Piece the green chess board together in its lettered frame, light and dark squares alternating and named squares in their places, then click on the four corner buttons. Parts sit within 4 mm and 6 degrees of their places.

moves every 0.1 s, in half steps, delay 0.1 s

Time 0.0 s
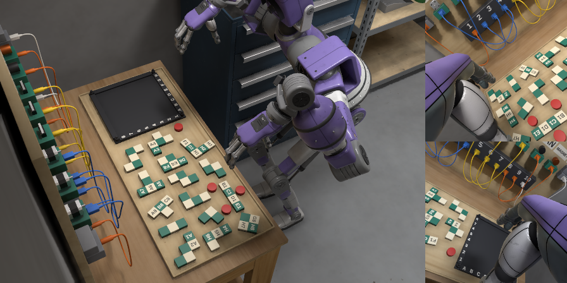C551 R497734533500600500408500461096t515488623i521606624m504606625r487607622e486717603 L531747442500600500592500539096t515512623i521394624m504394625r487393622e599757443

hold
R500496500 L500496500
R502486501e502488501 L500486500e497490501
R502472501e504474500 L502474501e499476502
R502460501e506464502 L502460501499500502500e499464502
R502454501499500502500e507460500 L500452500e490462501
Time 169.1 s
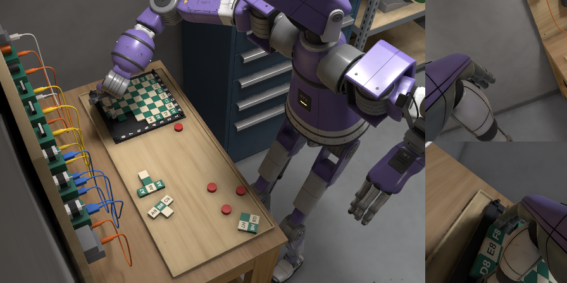C551 R419805533501600502451499587078t515500624i524594625m507594625r490543556e472720561 L589705382500600500576500565096t515512623i521394624m504394625r487393622e669695416

R500510500
R498510498
R498510498
hold
hold
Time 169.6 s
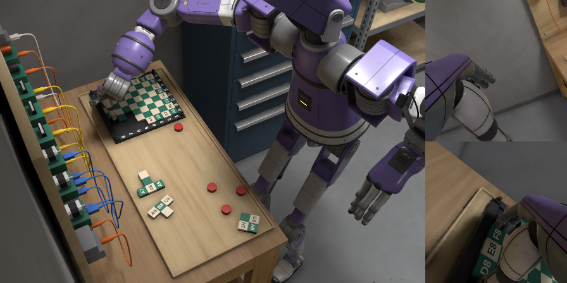C551 R419807533501600502451499587078t515500624i524594625m506594625r490543556e472721561 L589705383500600500576500565096t515512623i521394624m504394625r487393622e669695416

Rt501508501i500496501m500496500
Rt500499500i500499500m500499500
Ri500501500m500501500
Rt500499500i500502500m500502500
Rt500499500i500502500m500502500
Rt500498500i500503500m500503500
Rt500496500i500504500m500505500r500499504
Ri500503500m500504500r500497506
Rm500501500r500497507
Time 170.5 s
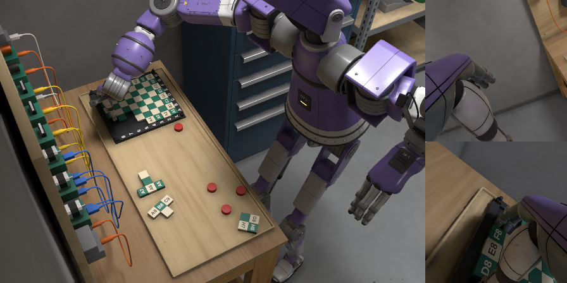C551 R419807533501600502451499587089t514495624i524600625m506600625r490542558e472721561 L589705382500600500576500565096t515512623i521394624m504394625r487393622e669695416

Ri500499500r500499506
Rr500500504
hold
R500498500r500500501
R500492500r500500501
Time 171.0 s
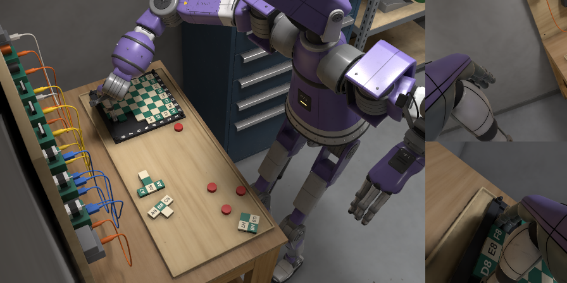C551 R419807533501600502451499587090t514494624i524599625m506600625r490540565e472721561 L589705382500600500576500565096t515512623i521394624m504394625r487393622e669695416

R500486500
R500480500
R500482500
hold
R500498500
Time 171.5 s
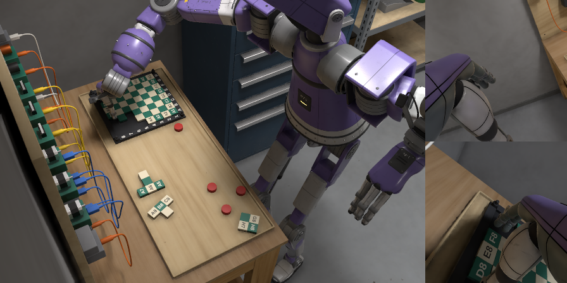C551 R419803533501600502451499587090t514494624i524599625m506600625r490540566e472720562 L589705382500600500576500565096t515512623i521394624m504394625r487393622e669695416

hold
hold
R500494498t501507500i500493500m500495500
R503488492t501512500i500488500m500489500
R513482478500498500500t500513500i500488500m500488500
R524478457500496500500t500506500i500494500m500495500
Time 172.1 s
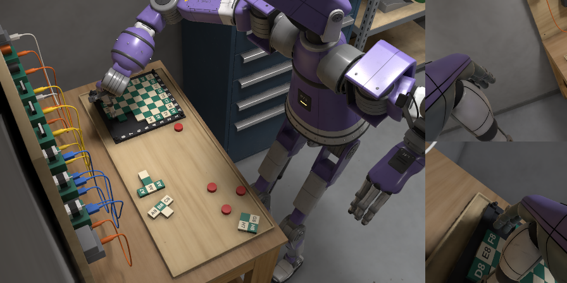C551 R419801532501600502451499587073t515503624i524590625m506592625r490540566e472719562 L589705383500600500576500565096t515512623i521394624m504394625r487393622e669695416

R538478430498492500500t500504500i500497500m500495500e491490477
R550484410498490500500t500505500i500497500m500498499e487494460
R558492399500488500500t500501500i500499500m500498500e485502446
R561498391500488500500m500499500e485510433
R561502393500490500500e487512428
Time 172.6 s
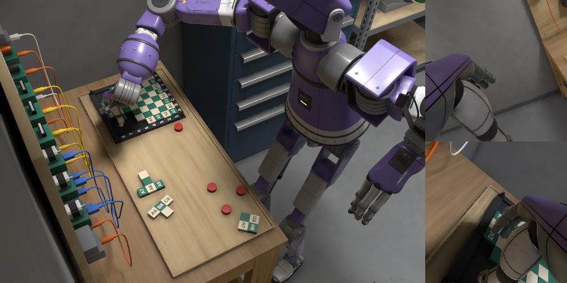C551 R431797511501600502444499583061t515509624i524585625m506586625r490540566e469719551 L589705382500600500576500565096t515512623i521394624m504394625r487393622e669695416

R563500389500488500500e490512420
R561500393500488500500e495512417
R561500391498488498500e501514413
R561500389498488498500e506514408
R561500391498488500500e513514405
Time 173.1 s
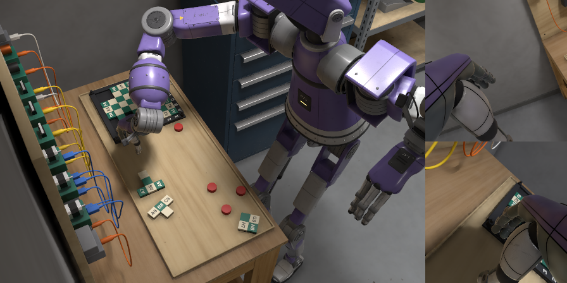C551 R447797482501600501435500576062t515508624i524585625m506586625r490540566e468722528 L589705383500600500576500565096t515512623i521394624m504394625r487393622e669695416

R561502391498488500500e519514404
R561502391498488500500e527514403
R563508393500488500500e535516402
R563510393500488502500e545516401
R555512402498490502500e548516412
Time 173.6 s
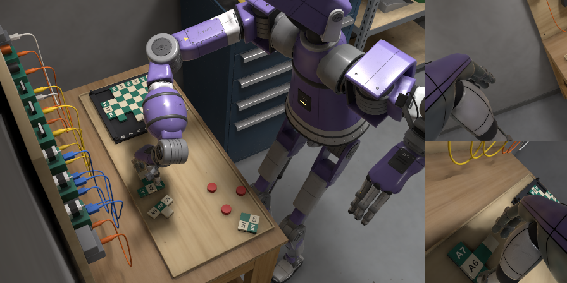C551 R463798453501600501427500569062t515508624i524585625m506586625r490540566e476726502 L589705382500600500576500565096t515512623i521394624m504394625r487393622e669695416

R548514414498492500500e548514424
R532514444498494500500
R519508464
R508504485
R503502496500498500500
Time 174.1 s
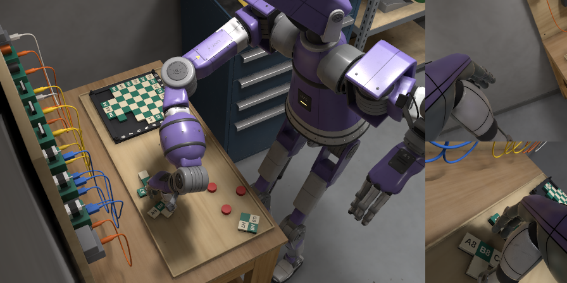C551 R472801436500600500424500565062t515508624i524585625m506586625r490540566e484729489 L589705382500600500576500565096t515512623i521394624m504394625r487393622e669695416

R500500500
hold
R500500500
R500510500500500502500
R500520498502500502500
